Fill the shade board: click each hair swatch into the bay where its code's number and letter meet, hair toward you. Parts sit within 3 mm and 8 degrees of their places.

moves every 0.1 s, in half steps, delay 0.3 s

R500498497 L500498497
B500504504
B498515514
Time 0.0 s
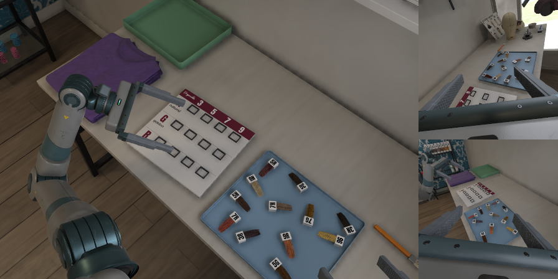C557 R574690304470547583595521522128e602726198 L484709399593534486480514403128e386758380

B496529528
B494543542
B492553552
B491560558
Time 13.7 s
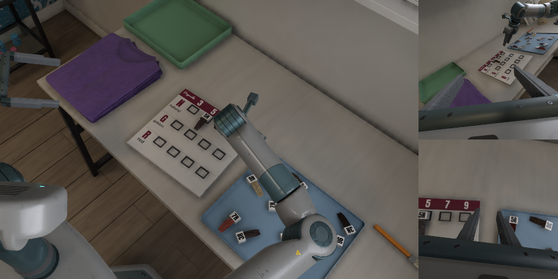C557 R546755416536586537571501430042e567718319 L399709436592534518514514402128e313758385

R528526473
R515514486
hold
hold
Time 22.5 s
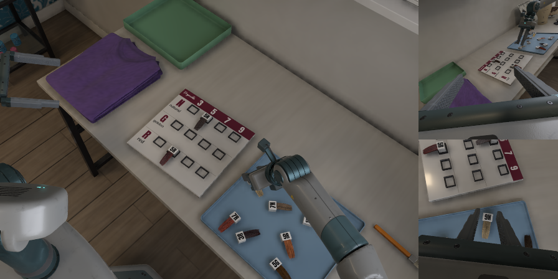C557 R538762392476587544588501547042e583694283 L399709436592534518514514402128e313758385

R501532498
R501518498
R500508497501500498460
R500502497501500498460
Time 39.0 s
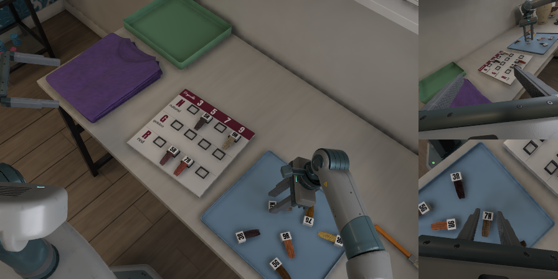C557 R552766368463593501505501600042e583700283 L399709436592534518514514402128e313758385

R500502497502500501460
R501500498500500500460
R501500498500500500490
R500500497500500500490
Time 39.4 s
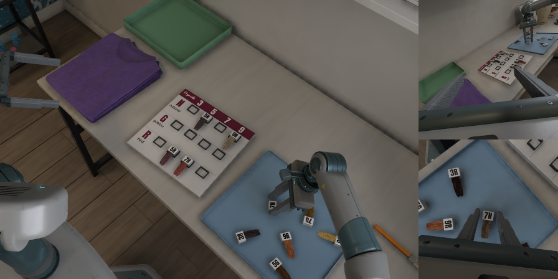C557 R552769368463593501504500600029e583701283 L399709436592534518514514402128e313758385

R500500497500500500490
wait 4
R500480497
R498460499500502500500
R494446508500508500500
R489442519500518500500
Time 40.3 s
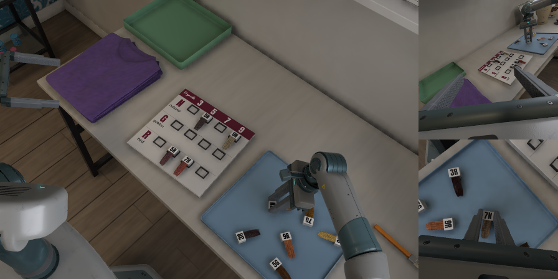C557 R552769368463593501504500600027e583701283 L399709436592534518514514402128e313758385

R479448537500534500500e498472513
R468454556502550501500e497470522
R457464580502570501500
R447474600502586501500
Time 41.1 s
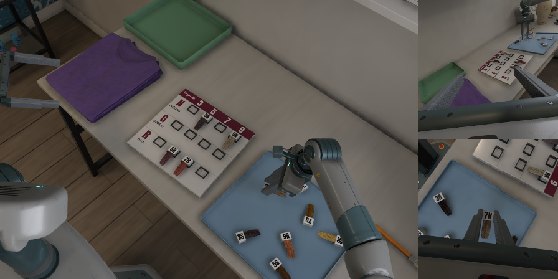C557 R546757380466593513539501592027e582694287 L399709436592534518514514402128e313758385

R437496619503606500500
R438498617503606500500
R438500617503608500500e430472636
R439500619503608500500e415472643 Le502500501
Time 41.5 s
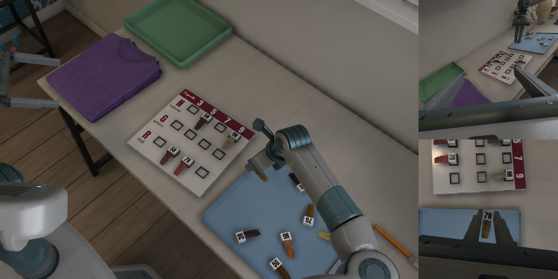C557 R537756399479593529581501558027e579691298 L399709436592534518514514402128e313758385

R439504619503608500500
R440510614503606500500
R445514603504596498500
R452516586504584498500
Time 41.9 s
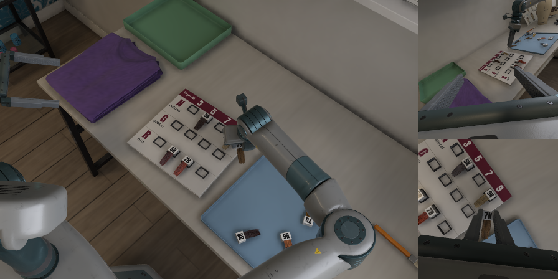C557 R528756417497593536600501506027e570686318 L399709436592534518514514402128e313757384

R464520565502564497500
R476522544501546498500
R487518525
hold
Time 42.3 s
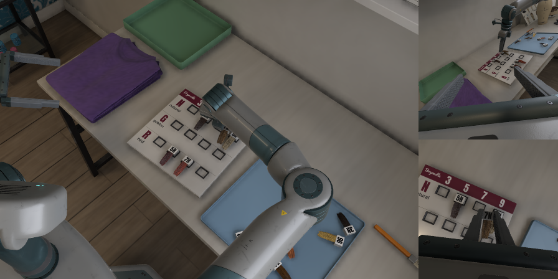C557 R519758434516593533589501455027e553686340 L399709436592534518514513402128e313758385

hold
hold
hold
R498506496501502498500
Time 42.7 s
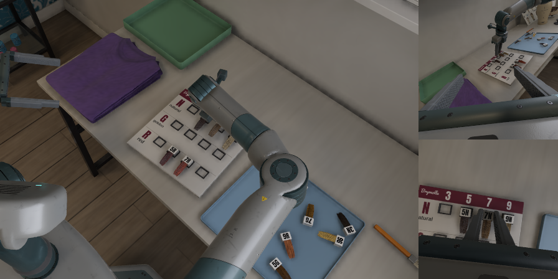C557 R516761440523593529579500439027e545688347 L399709436592534518514514402128e313758385

R498514496
R499520494
R501520496
R501520496
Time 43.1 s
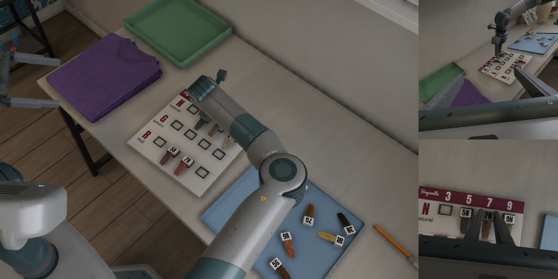C557 R516762440523593529578500438027e544688348 L399709436592534518514514402128e313758385

R500522497
R500524497
R500526497
hold
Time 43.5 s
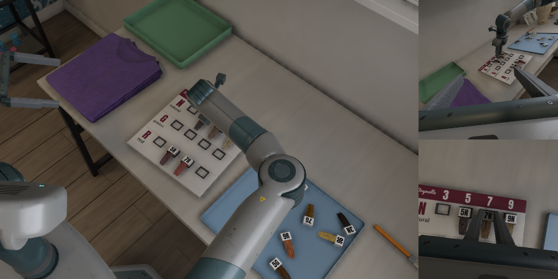C557 R516765440524593529578500438027e544690348 L399709436592534518514514402128e313758385

R500524497
R500510497
R500496497
R500492497
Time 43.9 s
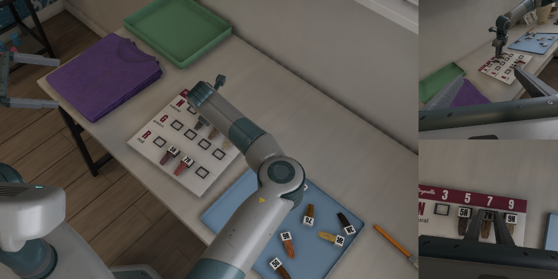C557 R516766440524592530578500437027e544691348 L399709435592534518514514402128e313758385

hold
hold
hold
hold
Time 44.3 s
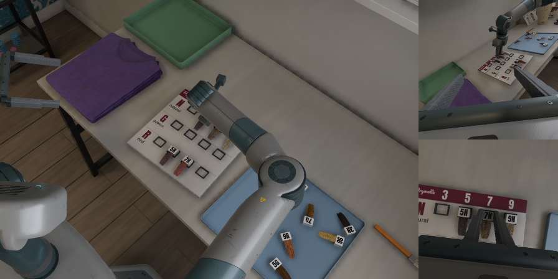C557 R516766440524592530578500437027e544691348 L399710436592534518514513402128e313758385

R500494497500500500515
R500496497
R500496497
R500494497
R500480497
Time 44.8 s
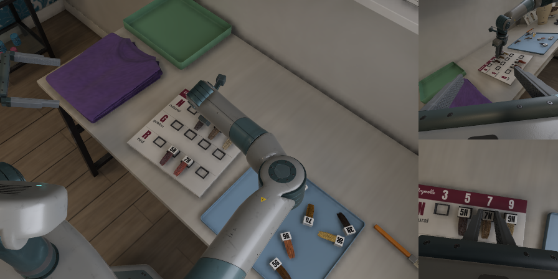C557 R516766440524592530578500437042e544690348 L399709436592534518514514402128e313758385

R501464496
R502456487500494500500
R503452475499484502500
R506456453499466502500e546466459
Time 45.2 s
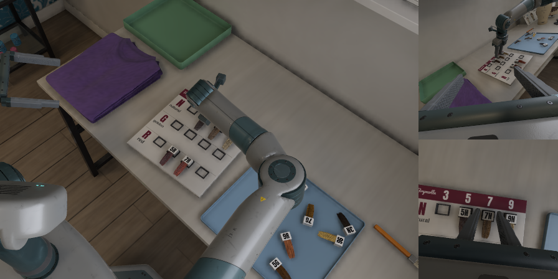C557 R516765440524593530578500438042e544690348 L399709436592534518514514402128e313758385

R509462431496448502500e571474433
R511470403496426502500e591478408
R513478383493410503500
R515488367493398503500
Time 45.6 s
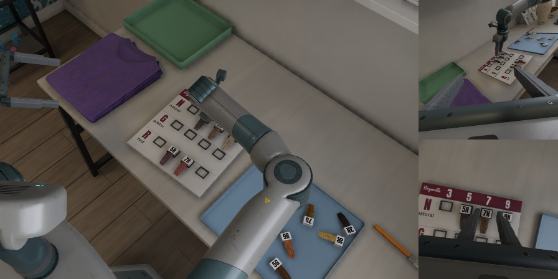C557 R516758436520593532584500446042e550684342 L399709436592534518514513402128e313758385

R516494358494392501500
R516496355494390501500
R517498353493390500500
R517500353493390500500
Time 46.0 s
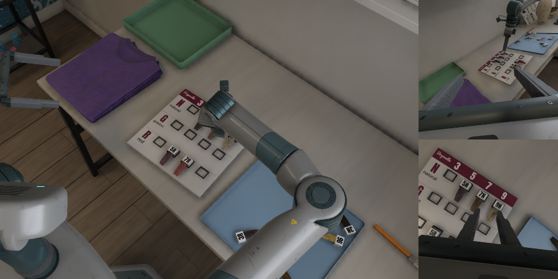C557 R518755422507594534598500482042e562683329 L399709436592534518514514402128e313758385

R515500352492388497500
R515500352494388498500e541512399
R517500353495388497500
R518502352495388497500
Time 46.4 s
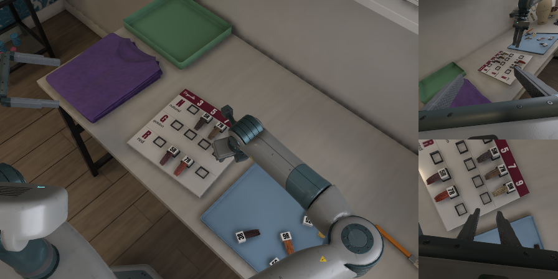C557 R521754400488595530592499538042e575685309 L399709436592534518514514402128e313758385

R518506352495390497500
R521510351495390494500
R521516354496390495500
R519522367496400495500e513510436
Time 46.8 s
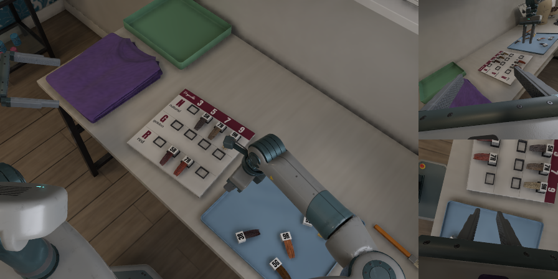C557 R523754378477596517556499583042e581687293 L399709436592534518514514402128e313758385

R517528385498414496500 Le500498500
R513532411498434496500
R509532435498452496500
R506526460498472499500
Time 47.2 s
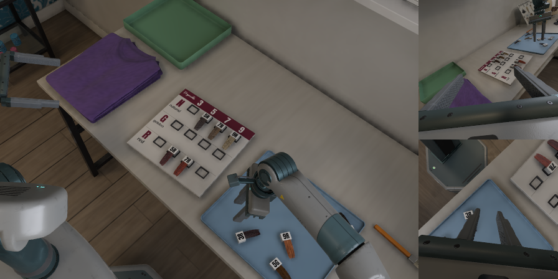C557 R526757356474597502502499600042e584690281 L399709436592534518514514402128e313758385

hold
R501506491
hold
hold
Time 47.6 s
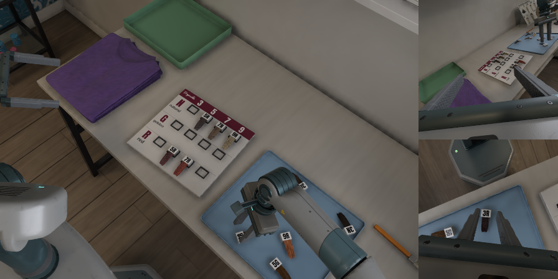C557 R527761345477597494472500596042e584691275 L399709436592534518514514402128e313758385

hold
R501518498
R501536498501498498500
R501542498
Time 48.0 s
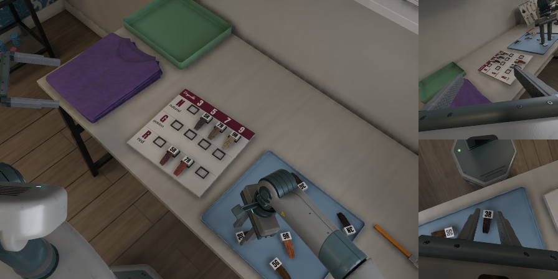C557 R527762344477597493470500595042e584691275 L399709436592534518514514402128e313758385

R500534500
R498520499
R498510499500500500460
R500504497500500500460
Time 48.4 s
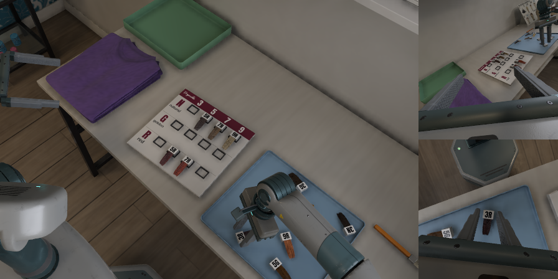C557 R528767344477597493469500595042e584693275 L399709436592534518514514402128e313758385

R500500497500500500463
hold
hold
hold
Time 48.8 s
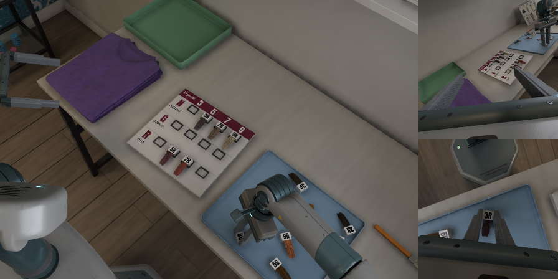C557 R527769344478597493469500595027e584695276 L399709436592534518514514402128e313758385

R501480498
R500462500
R493446507500508500500
R483444517500518500500
R468448536500534500500
R454456556500552500500
R435466579500574500500
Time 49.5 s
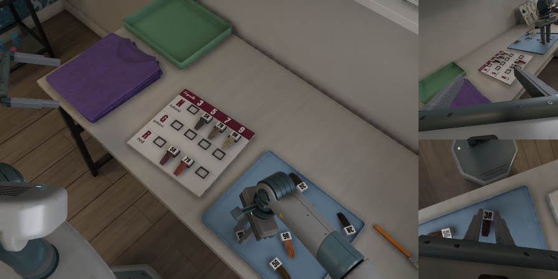C557 R527765344478597493470500595027e584693275 L399709436592534518514514402128e313758385

R421474599500590500500
R411484611502602501500e472480607
R406490617502606501500e462474617
R404496616502608501500e456476623
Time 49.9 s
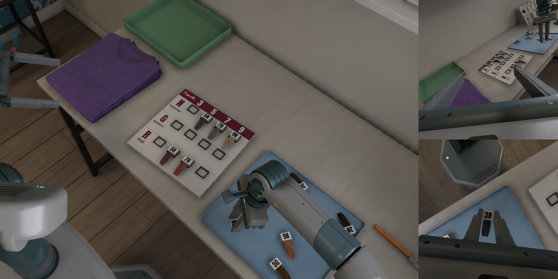C557 R522758352477597498493501600027e583689282 L399709436592534518514514402128e313758385

R404498616502610501500
R406496617502610501500
R406498617503610500500
R405498619504610501500
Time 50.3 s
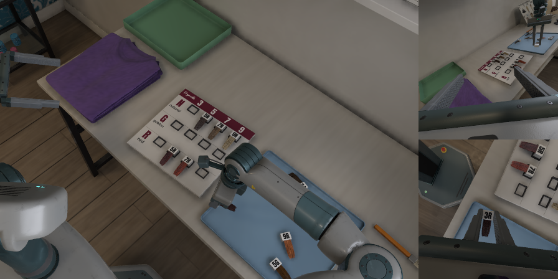C557 R508756370480597509546501589027e578686300 L399710436592534518514514402128e313758385

R405498619504610501500
R406500617503612500500
R407502616503612500500e364484639
R407506616503610500500
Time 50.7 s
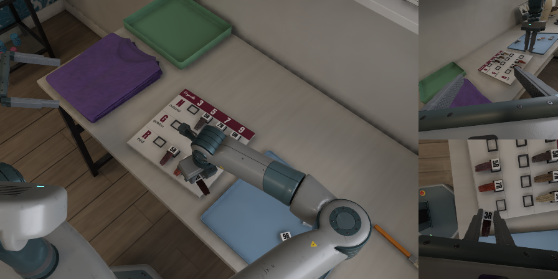C557 R494756388488598519587501549027e567683322 L399709436592534518514514402128e313758385

R408510614504608498500
R416514603504598498500
R428518586503586500500
R445522564503566500500
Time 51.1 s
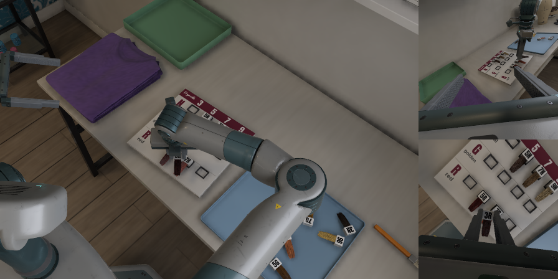C557 R480757407501598522600501493027e548681343 L399709436592534518514514402128e313758385

R462524544503546500500
R478518524503528500500
hold
hold
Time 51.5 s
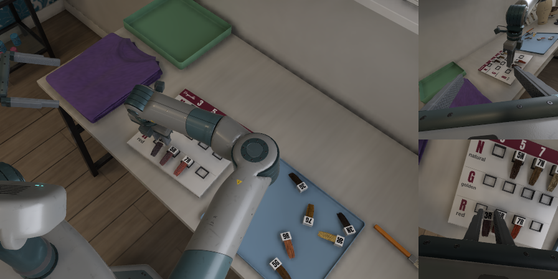C557 R468759421512597519585500448027e528682358 L399709436592534518514513402128e313758385

R500500500
hold
hold
R501506498
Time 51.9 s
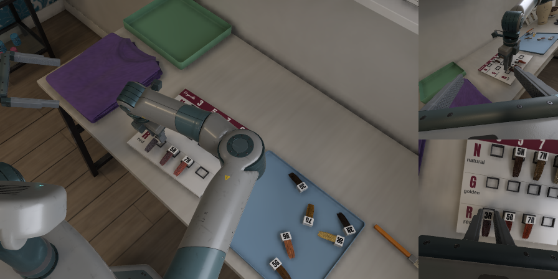C557 R465762425514597519578500438027e523684361 L399709436592534518514514402128e313758385

R504514498498498499500
R504520498
R502520497
R501520498
R500522497
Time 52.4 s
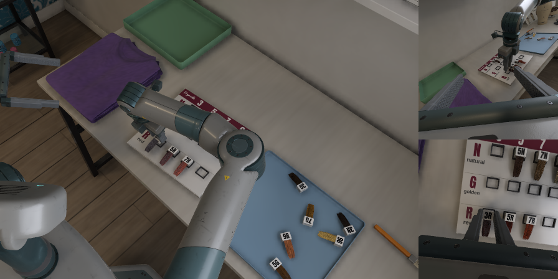C557 R466763425515597518578500438027e522685361 L399709436592534518514514402128e313758385

R500524497
R500524497
R500526497
R501522498
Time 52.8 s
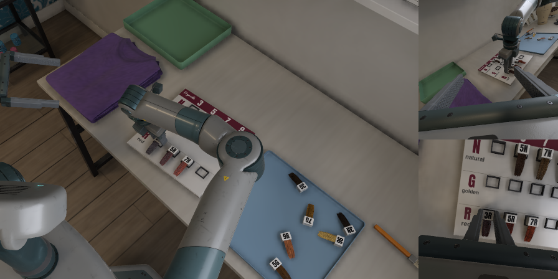C557 R466766425515597518579500438027e522687361 L399709436592534518514514402128e313758385

R501508498
R501496498
R501492498
hold
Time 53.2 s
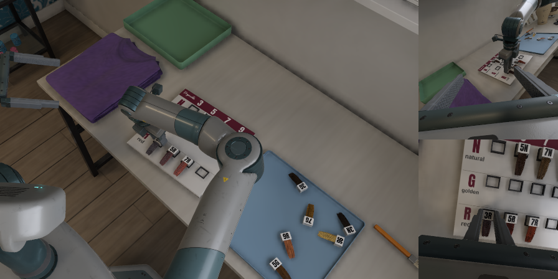C557 R466766425515597519579500438027e522687361 L399709435592534518514514402128e313758385

hold
hold
hold
R501494498500500500515
hold
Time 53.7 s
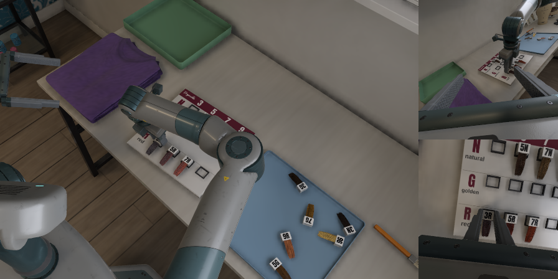C557 R466766425515597518579500438027e522687361 L399709436592534518514514402128e313758385

hold
R500492497
R500480497
R501464496500502500500
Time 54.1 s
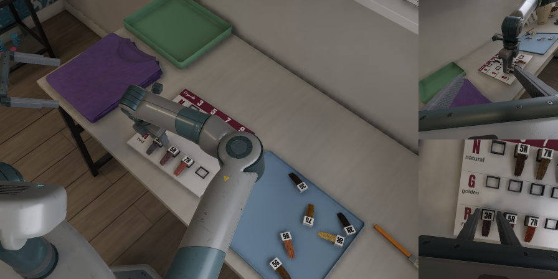C557 R466766425515597518579500438042e522686361 L399709436592534518514514402128e313758385

R511456491501506498500
R526452487501514498500
R554458479504526498500
R582462469505540496500
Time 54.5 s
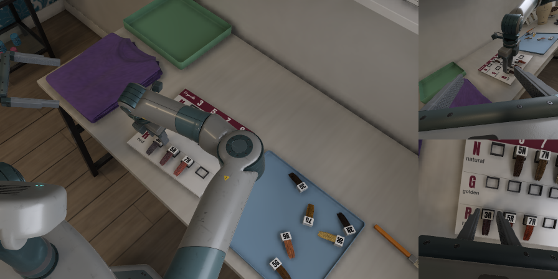C557 R466763425515597518578500438042e522685361 L399709436592534518514514402128e313758385

R616468459505556493500
R641476447505568493500
R660484441504578491500
R667490438504582491500
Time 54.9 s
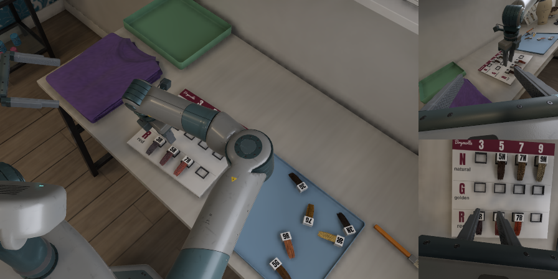C557 R474757422519597518569500427042e527681358 L399709436592534518514514402128e313758385

R670494438504584488500e573482444
R671496436501584488500
R669496435501584488500
R669496435499582487500
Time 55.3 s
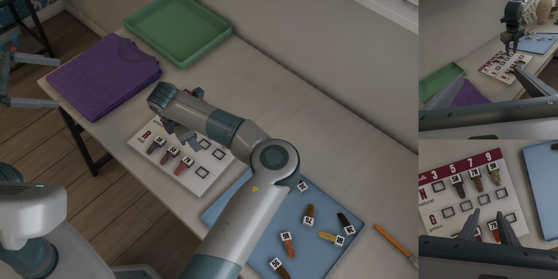C557 R498754413529595510535500406042e539678350 L399709436592534518514514402128e313758385

R669494435499582487500
R669496435496582488500
R668498434496584488500
R666502433494584488500
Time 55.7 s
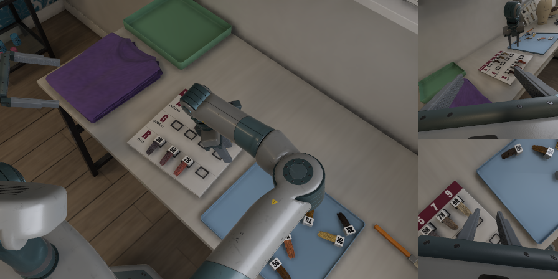C557 R524754404536593496491500400042e550676341 L399709436592534518514514402128e313758385

R666508433494584488500e532498461
R662512435492582490500e525498468
R649516440494574491500e518506481
R628522450494564491500
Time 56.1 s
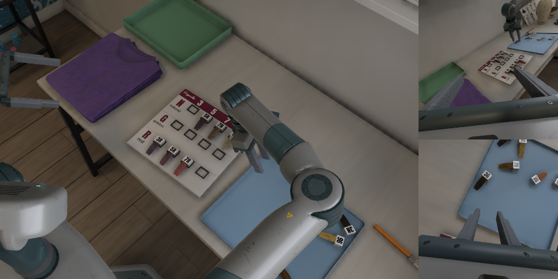C557 R550754394535591478449499414042e558677333 L399709436592534518514514402128e313758385

R598528461495548494500
R568532472496534495500
R540524484
R520514489
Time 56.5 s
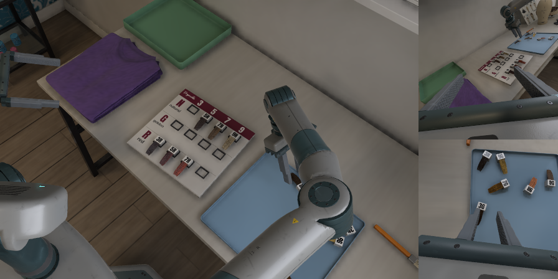C557 R572757385527588462420499440042e562678328 L399709436592534518514514402128e313758385

hold
hold
hold
hold
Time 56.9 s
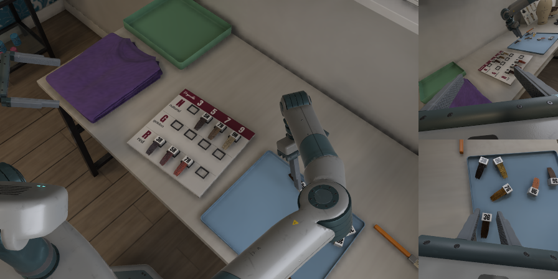C557 R578761383524588458414499450042e563682328 L399709436592534518514514402128e313758385

R500518500500502500500
R499536502
R499542502503504500500
R500534500
R500518497
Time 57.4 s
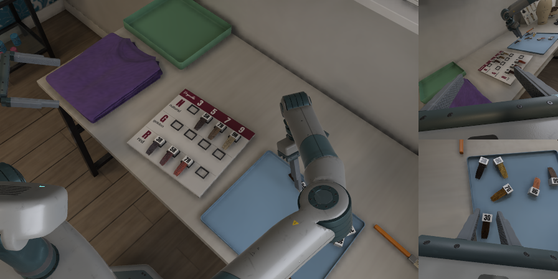C557 R579762383524587458413500450042e563682328 L399709436592534518514514402128e313758385

R500508497500500500500
hold
R501500498500500500460
R500500497500500500460
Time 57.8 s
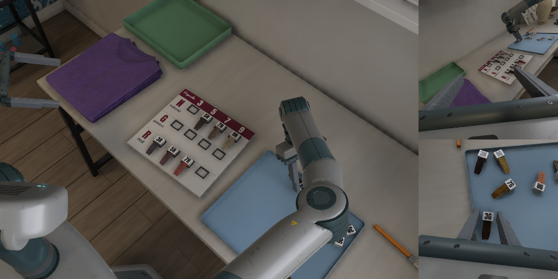C557 R579767383524588458413500451042e563685329 L399709436592534518514514402128e313758385

R500498497500500500460
R500498497
hold
hold
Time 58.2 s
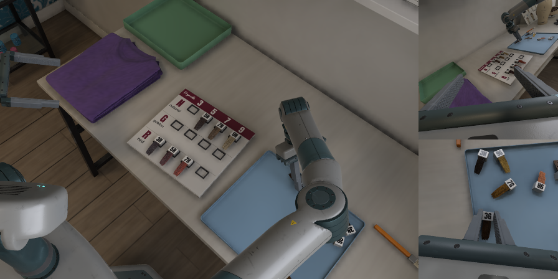C557 R578768383524588458413500451027e562686329 L399709436592534518514514402128e313758385

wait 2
R500480497
R498460499500498500500
R491446503502494501500
R478442511500486500500
R454448524500474500500
R429456539500460500500
